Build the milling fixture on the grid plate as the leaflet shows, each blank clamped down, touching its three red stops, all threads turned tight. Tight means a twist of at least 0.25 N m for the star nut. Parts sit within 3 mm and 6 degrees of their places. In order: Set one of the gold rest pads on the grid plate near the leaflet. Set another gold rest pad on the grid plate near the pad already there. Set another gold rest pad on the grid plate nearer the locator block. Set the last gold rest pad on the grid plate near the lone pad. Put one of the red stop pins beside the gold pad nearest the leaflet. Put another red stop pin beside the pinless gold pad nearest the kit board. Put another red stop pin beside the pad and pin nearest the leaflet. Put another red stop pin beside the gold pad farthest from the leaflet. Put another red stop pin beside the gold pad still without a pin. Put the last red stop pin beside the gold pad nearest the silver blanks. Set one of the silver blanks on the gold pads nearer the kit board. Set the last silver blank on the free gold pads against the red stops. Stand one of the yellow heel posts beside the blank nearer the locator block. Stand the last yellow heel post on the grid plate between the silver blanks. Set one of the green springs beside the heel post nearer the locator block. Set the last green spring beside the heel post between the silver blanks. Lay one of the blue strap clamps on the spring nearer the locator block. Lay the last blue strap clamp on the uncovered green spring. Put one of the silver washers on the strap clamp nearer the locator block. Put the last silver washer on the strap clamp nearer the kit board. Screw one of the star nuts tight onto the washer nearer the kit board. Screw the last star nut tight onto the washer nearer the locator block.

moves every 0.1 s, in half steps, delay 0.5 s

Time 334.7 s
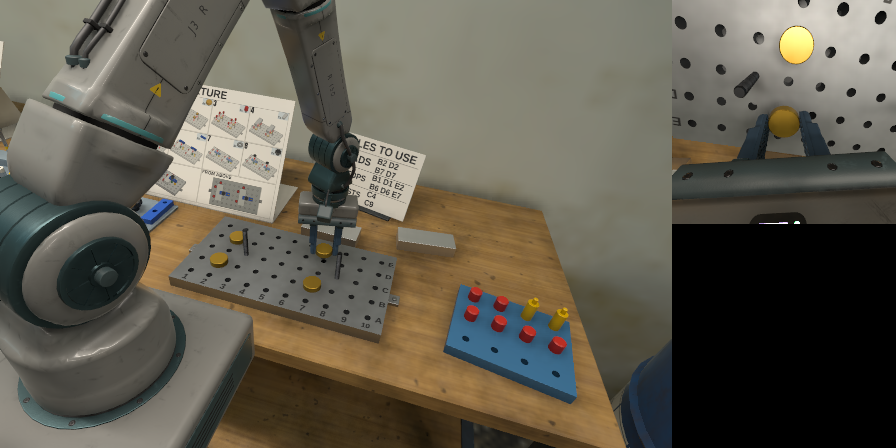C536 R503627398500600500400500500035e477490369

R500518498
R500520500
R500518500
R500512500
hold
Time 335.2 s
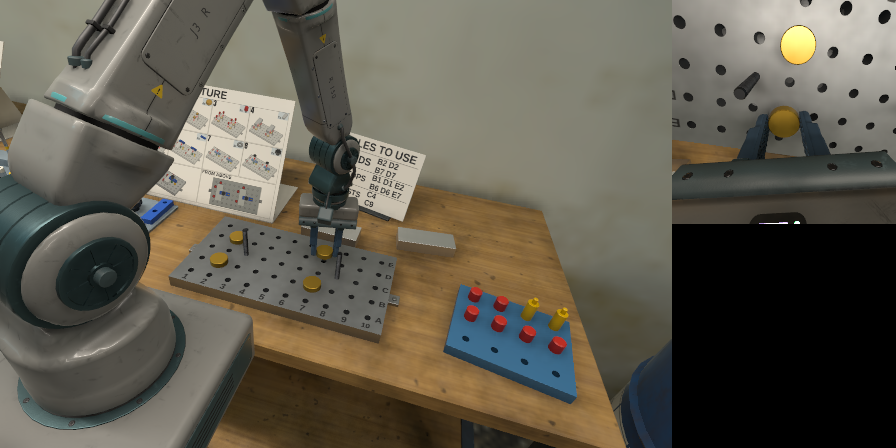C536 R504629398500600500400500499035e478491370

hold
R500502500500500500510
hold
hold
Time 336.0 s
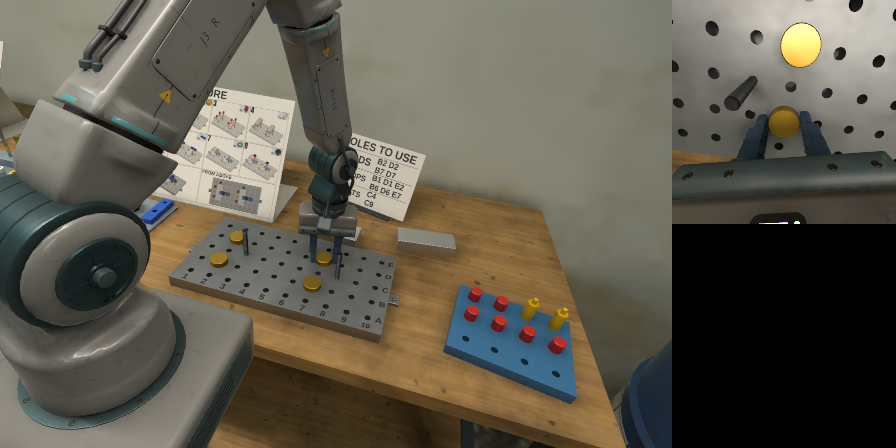C536 R504633398500600500400500499045e480494372

R505452497
R524430488500502500500
R546424478e485458454
R570432468500504500500
R583446463500506500500
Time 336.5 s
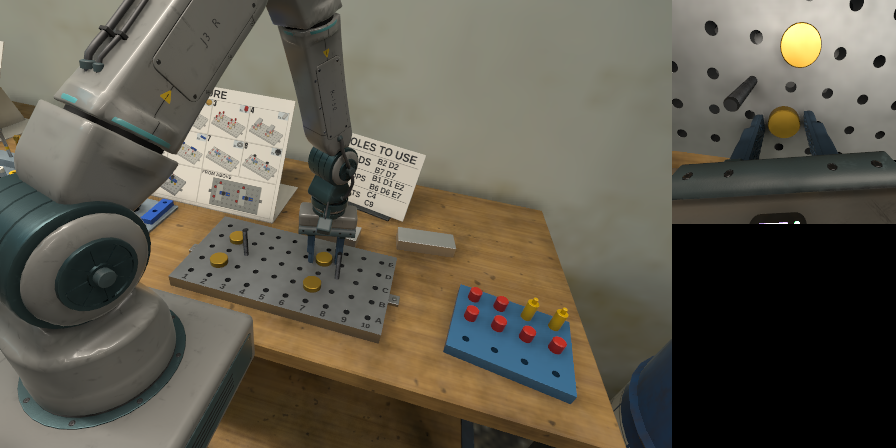C536 R504633398500600500400500499045e480494372

R593460458500506500500
R597468457500506500500
R599478457500506500500
R599484457500506500500
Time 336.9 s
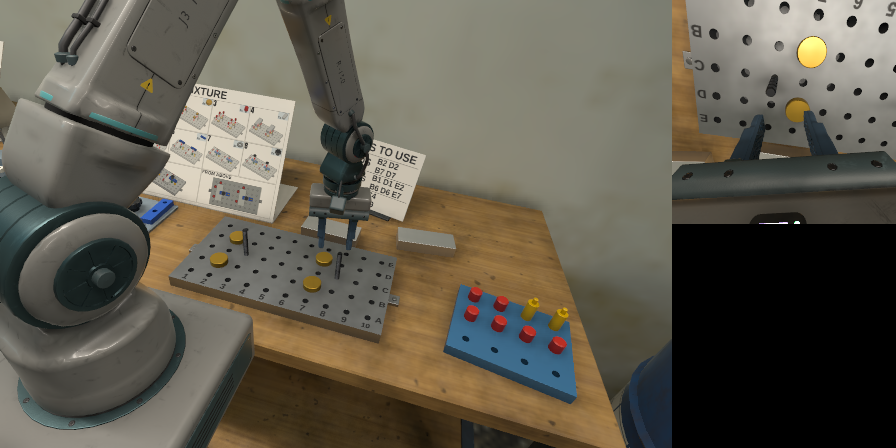C536 R510619395500600500400500501045e477486365

R600492456500506500500
R600498455500506498500
R600504455500508498500
R598510455500508500500
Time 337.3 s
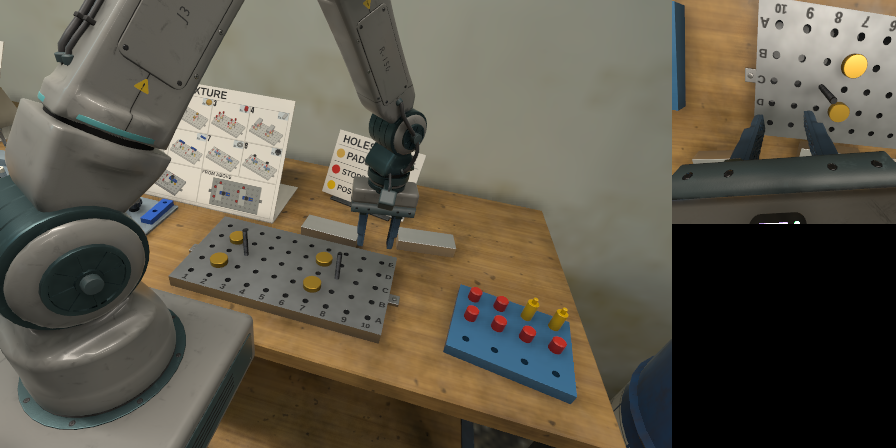C536 R529611387500600500400500505045e482484357

R597522457500506500500
R591532459500506500500
R572544468
R550552477500502498500
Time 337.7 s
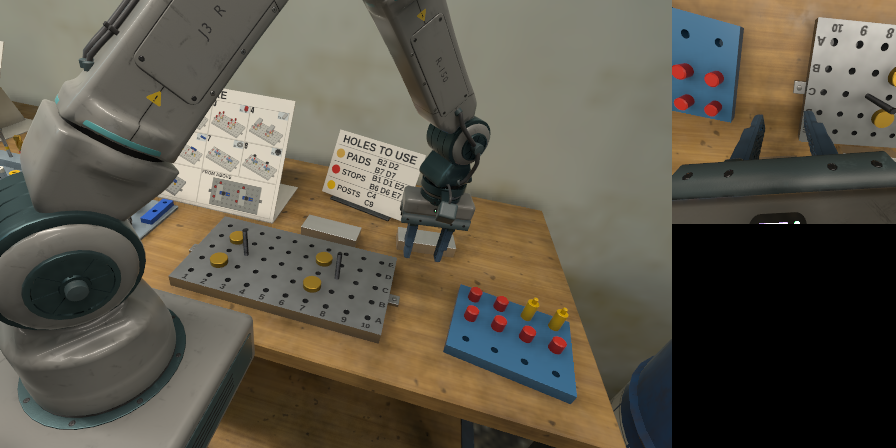C536 R550610378500600500400500509045e492487352

R524548490500502498500
R508534498
R500516500
R500506500
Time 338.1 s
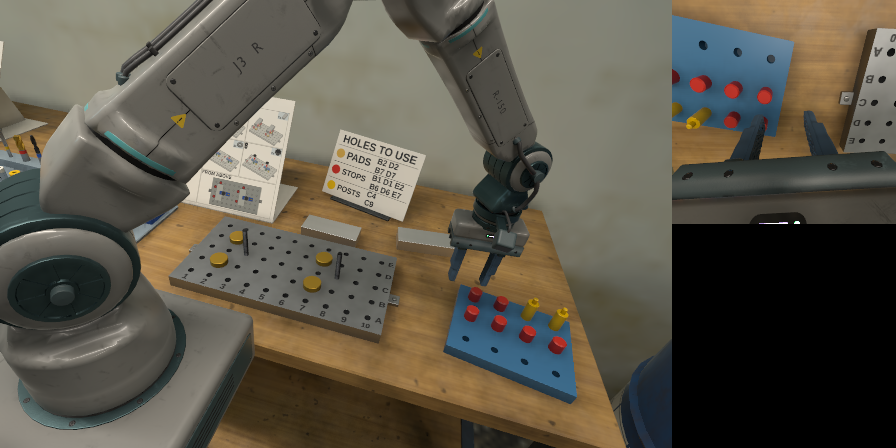C536 R569615369499600500401499514045e505496349

hold
hold
R500516500500500500491
R500532500
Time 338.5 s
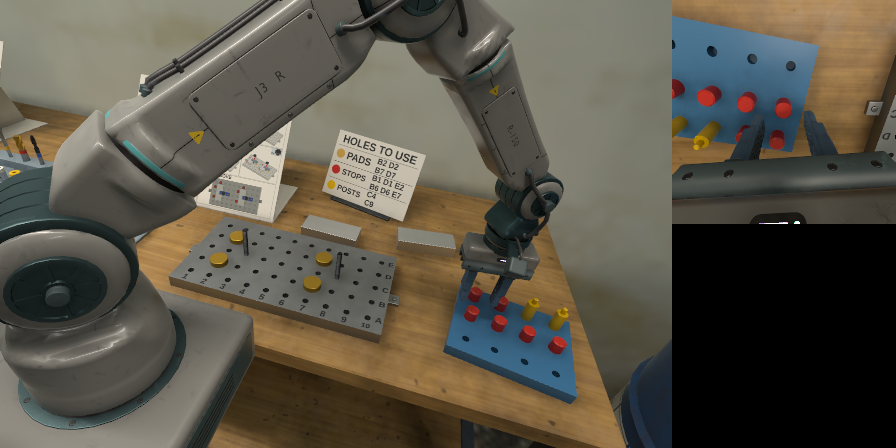C536 R574623367500600500401500515045e512504349

R500540500
R500532500
R500518498
hold
